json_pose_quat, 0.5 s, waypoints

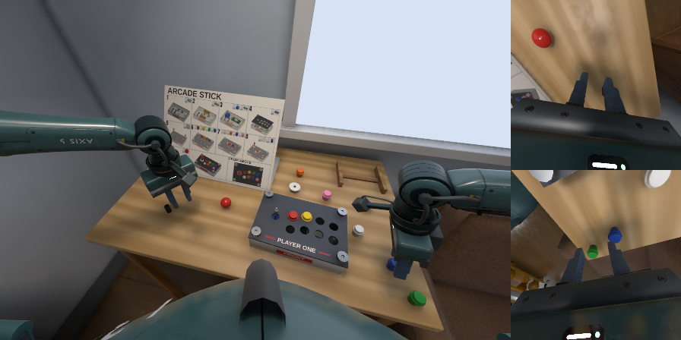R 279 -302 83, -22 -20 -95, 90 -41 -13, 40. L 428 212 91, 0 -1 -100, -64 77 0, 27. Base. Camera 112 2 512, 72 2 -69, 3 -100 0
{"right": {"position": [0.279, -0.302, 0.083], "rotation": [0.021, 0.827, 0.542, -0.149], "gripper": 0.040}, "left": {"position": [0.428, 0.212, 0.091], "rotation": [0.002, 0.342, -0.940, 0.003], "gripper": 0.027}, "base": [0.000, 0.000, 0.000]}

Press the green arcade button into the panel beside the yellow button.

{"right": {"position": [0.229, -0.352, 0.068], "rotation": [0.074, 0.914, 0.347, -0.197]}, "left": {"position": [0.428, 0.211, 0.091]}, "base": [-0.001, 0.000, 0.000]}
